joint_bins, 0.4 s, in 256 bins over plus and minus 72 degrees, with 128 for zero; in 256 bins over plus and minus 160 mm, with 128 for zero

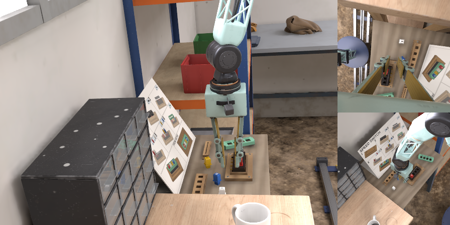R joints -20 37 126 -2 17 -70, 602 200 101, -1 -1 -100, 100 3 -1, 31. Torso joints 160. Camera 501 1430 804, 20 -90 -39, -98 -18 -10

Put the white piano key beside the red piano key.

120 134 119 127 130 134 45 128
